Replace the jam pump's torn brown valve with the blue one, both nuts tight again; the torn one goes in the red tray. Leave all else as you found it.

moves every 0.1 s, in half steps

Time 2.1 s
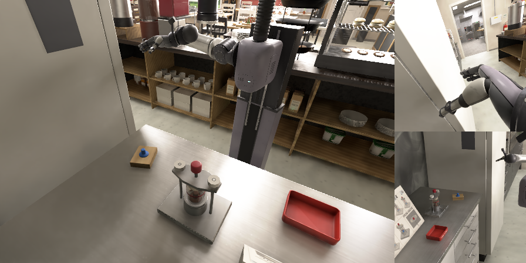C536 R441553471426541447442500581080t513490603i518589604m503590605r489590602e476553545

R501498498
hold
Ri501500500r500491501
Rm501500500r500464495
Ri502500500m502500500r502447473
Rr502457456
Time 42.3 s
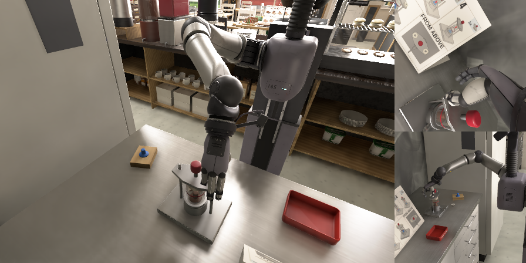C536 R508586317500600500474500403035t519517604i519564605m505565605r492534555e495527412

R456502508t492493500
R459502489t489498500
R467502473t490504499
R488500461t494508500
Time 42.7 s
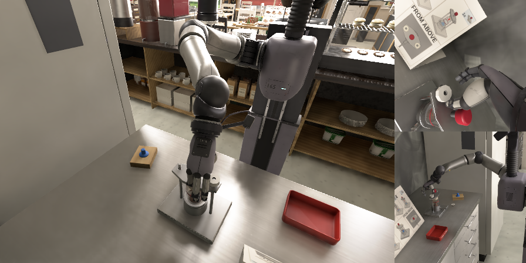C536 R501586316500600500474500403045t510507604i519564605m505565605r492534555e494529412

R508500461t500507500
R525498472t503504500
R535498483t504502500
R539498501t505501500
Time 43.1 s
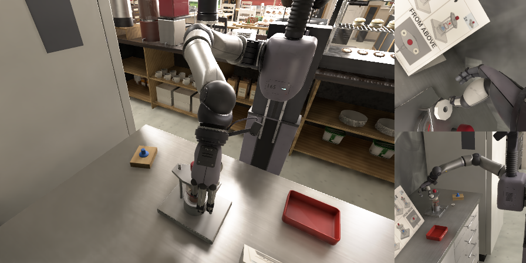C536 R504586310500600500474500403036t509516604i519564605m505565605r492534555e498531407

R539498517
R530498530t505497501
R517498539t504494501
R495500542t502492501
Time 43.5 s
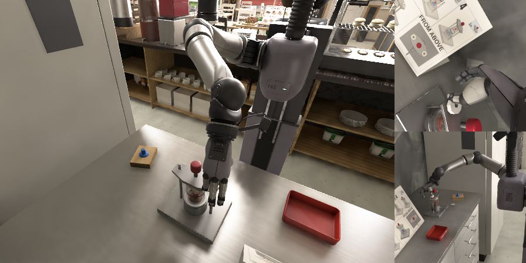C536 R509586315500600500474500403033t517518604i519564605m505565605r492534555e497528409

R478500536t499492501
R464500523t496493500
R457500506t493494500
R460502487t490498500
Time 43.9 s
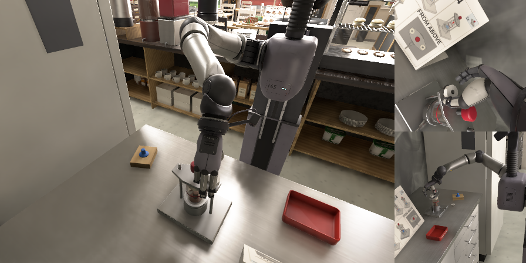C536 R503586318500600500474500403047t515505605i519564605m505565605r492534555e494527413

R471500473t492505500
R492500463t496507500
R511498463t499506500
R525498472t502505500
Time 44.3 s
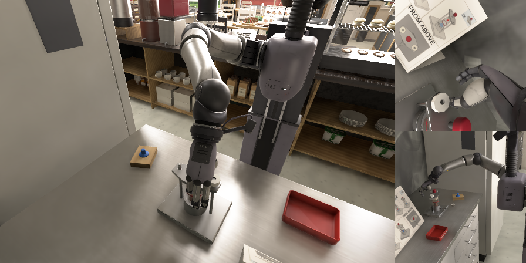C536 R502586312500600500474500403039t509513605i519564605m505565605r492534555e496530409

R535498483t503503500
R538498500t504501500
R537498516t504499500
R527498531t503498500
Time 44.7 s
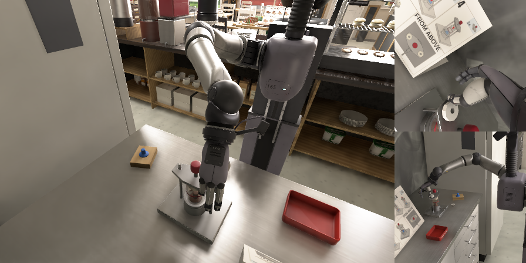C536 R508586312500600500474500403035t514517604i519564605m505565605r492534555e498529407

R512498539t501496500
R492498539
R481498535t497496500
R484498532
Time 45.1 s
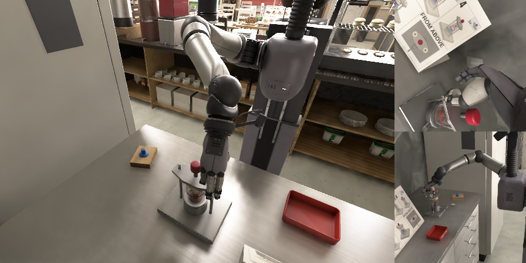C536 R507586318500600500474500403041t516511605i519564605m505565605r492534555e495527412

R494498530t495501500
R503498521t496503500
R506496512t499502500
Rt500502500
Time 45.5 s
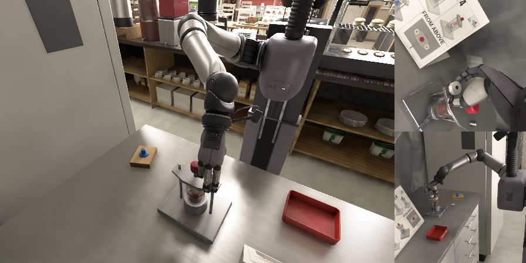C536 R507586322500600500474500403039t512513605i519564605m505565605r492534555e493525416

Rt501504500i500497500m500496500
Rt501505500i500496500m500495500
Rt500505500i500496500m500495500
Rt500505500i500496500m500495500
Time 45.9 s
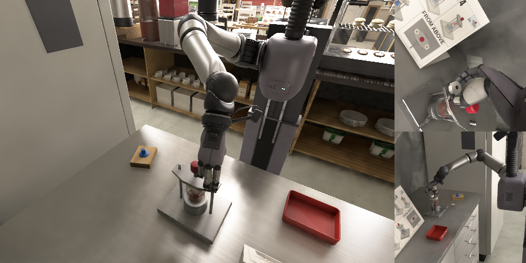C536 R507586322500600500474500403029t513518605i519560605m505560605r492534555e493525416

Rt500504500i500496500m500495500
Rt500504500i500496500m500495500
Rt500505500i500496500m500495500
Rt500501500i501500500m500499500
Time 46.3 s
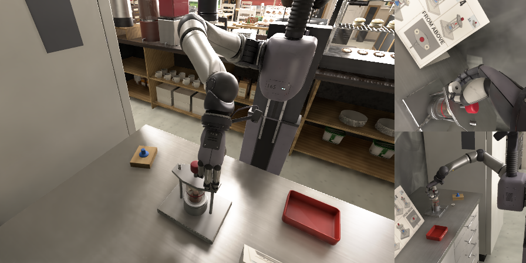C536 R507586322500600500474500403023t512520605i520557605m505556606r492534555e493525416

Rt501506498i500498499m500498498
Rt501512497i499496499m500495498r500500497
R502498501500498500500t501515496i499494498m500493497
R502496501500486500500
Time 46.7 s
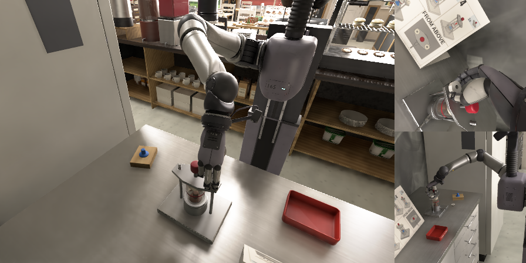C536 R507586322500600500475500403021t513522604i520557605m505555605r492534553e493525416

R503494499500470500500i499492498r500500498
R503492499500460500500m500493498r500500498
R502492501500458500500i499493499r500500498
R502496501499470502500r500500498
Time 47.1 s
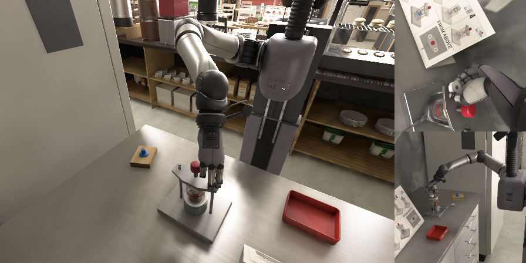C536 R506585322500600500498500400021t512522604i520556605m505555605r492534550e490528417

hold
Rt502514496r500501498
hold
hold
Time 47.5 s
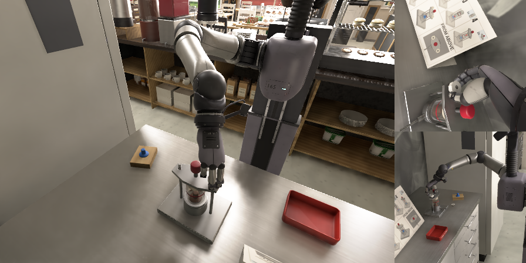C536 R506585322500600500502500400020t513522604i520557605m505555605r492535548e490530417

hold
Rr500501499
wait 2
R506480501501500498500
R513468502501502498500
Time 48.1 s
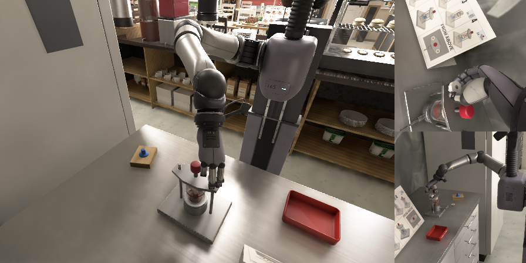C536 R507583322500600500501500400020t513522604i520557605m505555605r492536547e490529417

R542484505500506500500
R575520510500512500500
R603544512500514500500
R609556513500516500500
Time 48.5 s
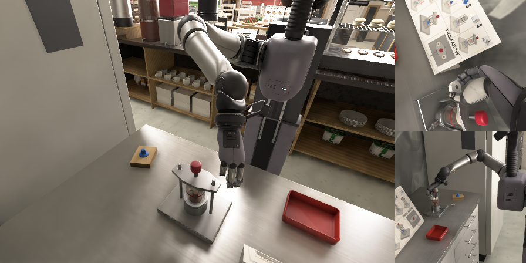C536 R517586323500600500496500400020t513522604i520557605m505555605r492536547e493526416

R593576510500516500500
R567600508500518500500
R542616505500516500500
R527616504500514500500
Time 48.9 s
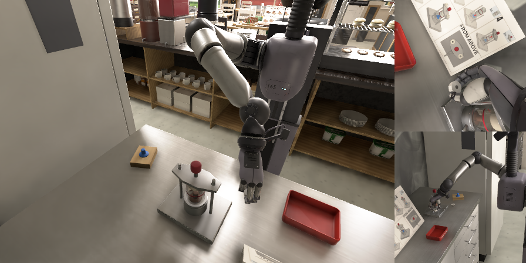C536 R531605325500600500484500401020t513522604i520557605m505555605r492536547e499527408

R516600503500510500500
R510578503500508500500
R506558501e501544485
R504546502e501534489
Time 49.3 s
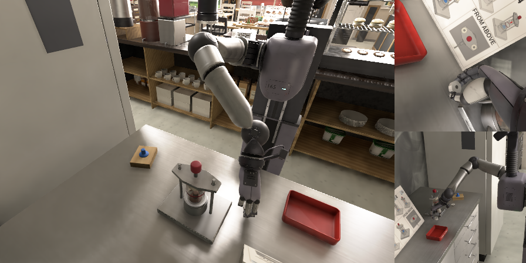C536 R533618325500600500480500402020t513522604i520557605m505555605r492536547e501535402

R502528501
R502512501t501510497i499494498m500495498
Rt500503499i500498499m500498499
Rt500499500i500501500m500501500
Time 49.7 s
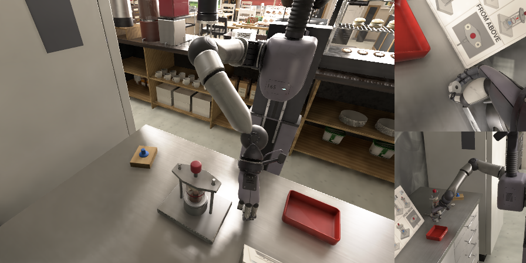C536 R533621325500600500480500402021t513522604i520556605m505555605r492536547e501538401

Rt500498500i500503500m500502500
Rt500497500i500504500m500504500
Rt500496500i500504500m500504500
Ri500504500m500506500r500499504
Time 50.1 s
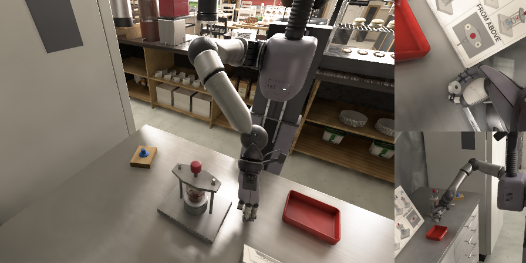C536 R533621325500600500480500402030t512518604i520561605m505559605r492536547e501538401

Ri500502500m500504500r500498505
Rr500498506
Rr500499504
Rr500500503
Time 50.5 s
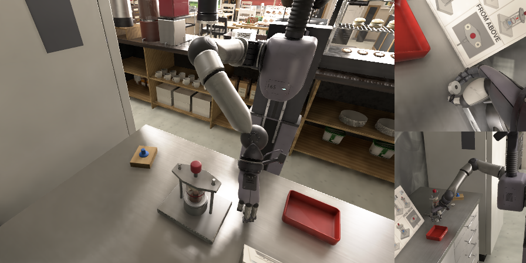C536 R533621325500600500480500402033t512516604i520563605m505563605r492534554e501538401

hold
hold
R500480500
R499462502498500499500
R496440503495508497500
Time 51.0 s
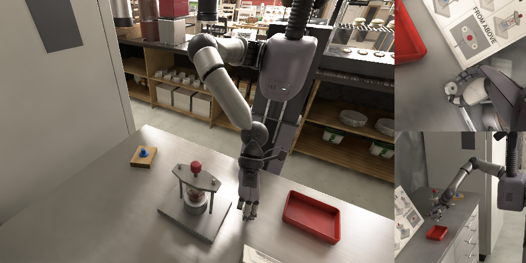C536 R532619325500600500480500402033t512516604i520563605m505563605r492534555e501536402

R495434506491516496500
R493432505486526493500
R492440507483532489500t500498500i500502500m500502500
R493446510479536488500e481488524
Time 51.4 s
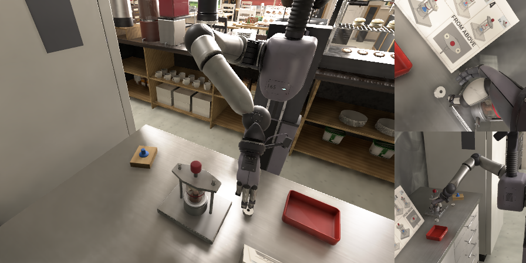C536 R531606326505599490464493407035t512516604i520563605m505564605r492534555e498530407

R491448509479538488500e479492525
R490448511479538488500
R490448511479538488500
R489452513479538488500
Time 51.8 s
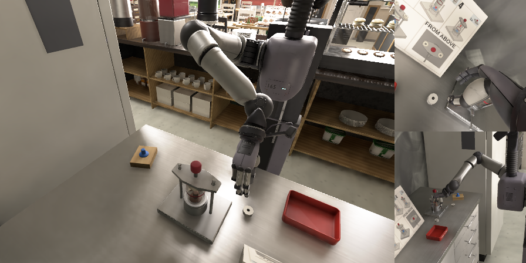C536 R529597327509597476442485420037t512515604i520564605m505565605r492534555e495529411

R487454514479538488500
R481458515479538488500
R479462516479538488500
R475464519479538488500
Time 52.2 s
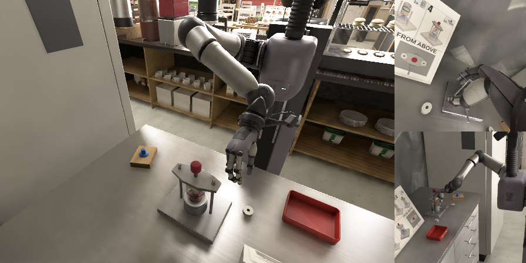C536 R526590329509592463426482436037t512515604i520564605m505565605r492534555e493527414

R474468521479538488500
R472472522479538488500
R469476523479538488500
R465478525481538489500
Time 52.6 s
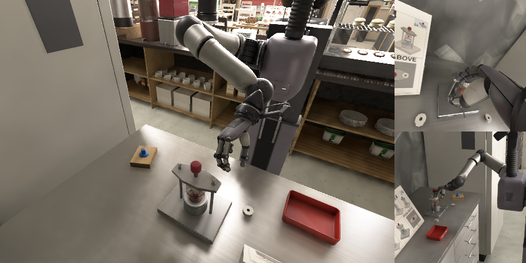C536 R519584333506585448410482461037t512515604i520564605m505565605r492534555e491527417

R463480526481538489500e484510519
R463482526479538488500
R464482525479538488500
R465482521479538488500
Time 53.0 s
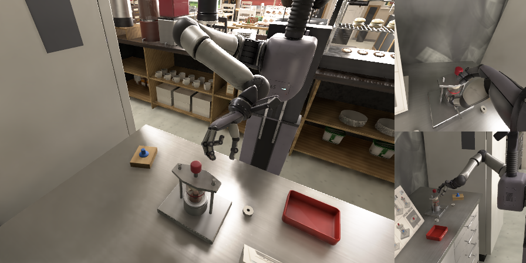C536 R512581337498578437402486485037t512515604i520564605m505565605r492534555e488528421

R467482517479538488500
R464480516479538488500
R462476515481538489500
R462472510481536489500
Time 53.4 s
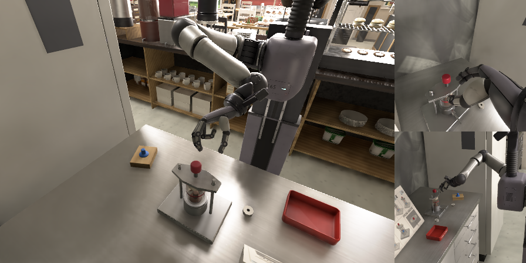C536 R504577339489570429401494510037t512515604i520564605m505565605r492534555e487529422

R466472506482534491500
R474476503486526493500
R482482500489520495500
hold
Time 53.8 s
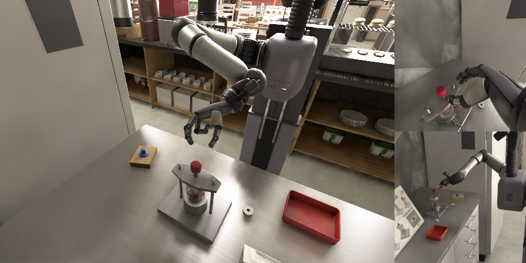C536 R499573340480564426403500526037t512515604i520564605m505565605r492534555e487529423

R498494499
hold
R503498499500500500500
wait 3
R500510487
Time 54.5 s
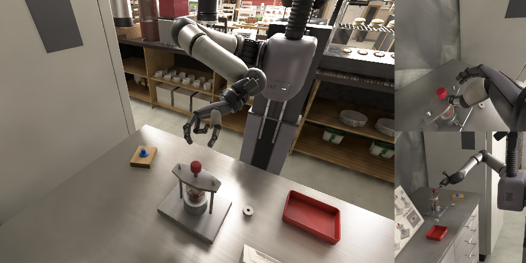C536 R499573340480564426404500527037t512515604i520564605m505565605r492534555e487529423

R498520472
R493532459
R492536456
R492534461
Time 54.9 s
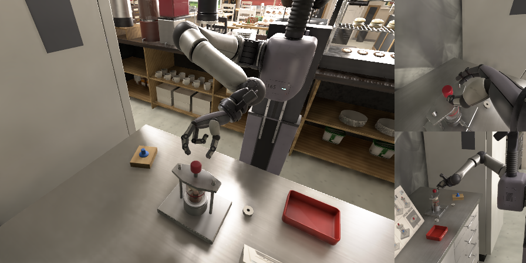C536 R498578333480564426404500527037t512515604i520564605m505565605r492534555e489531418

R493526468
R496514480
hold
hold
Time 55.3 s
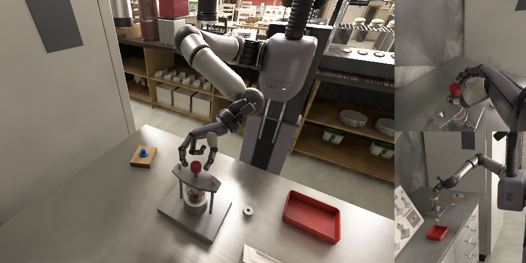C536 R496581329480564426404500527037t512515604i520564605m505565605r492534555e490533415

Rt500504500i500496500m500496500
Rt500505500i500495500m500495500
Ri500495500m500495500
Rt500504500i500495500m500495500
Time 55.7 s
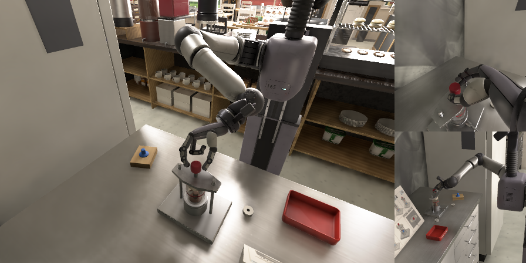C536 R496581329480564426404500527029t512519604i520560605m505560605r492534555e490533415

Rt500504500i500495500m500495500
Ri500495500m500495500
Rt500499500i500495500m500495500
Ri500495500m500499500
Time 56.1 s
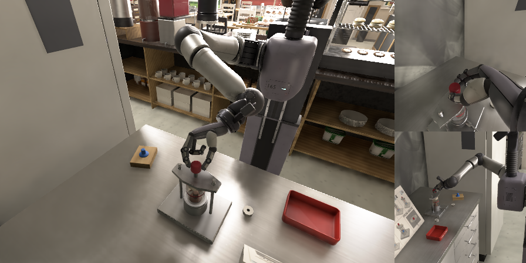C536 R497581329480564426404500527022t512520605i520555605m505555606r492534555e490533415

Rt501511498i499496499m500496498
Rt502523493i499493497m500492496r500500498
R504496500t503530488i498489495m499488494
R503484499t503528489i498488495r500500498
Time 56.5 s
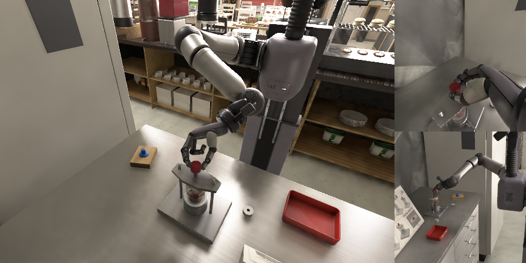C536 R497581329480564426404500526018t512523604i520554605m505554605r492534553e490533415

R502468501i498486495m499487494r500500498e500492504
R502456501m500486494r500500498e498488508
R504456502r500500498e498488508
R504468502
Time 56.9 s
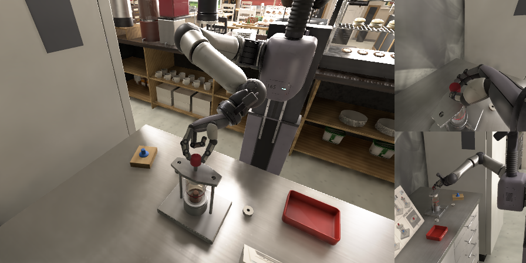C536 R497575329480564426404500527018t512523604i520554605m505554605r492534551e490531416

Rr500500498
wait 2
Rr500501498
R504496502
hold
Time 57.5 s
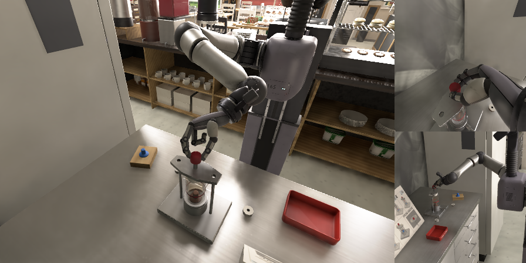C536 R497574329480564426404500527018t512523604i520554605m505554605r492535548e490531416

hold
R502480501t504527489r500501499
R506466505
R523464522501496503500
R546478542502492501500
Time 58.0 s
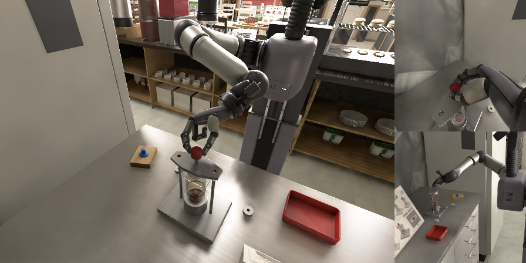C536 R498570330480564426403500526018t512523604i520554605m505554605r492536547e490529418

R565510554502488501500
R578542554500486500500
R585570539500484500500
R586584524500482500500
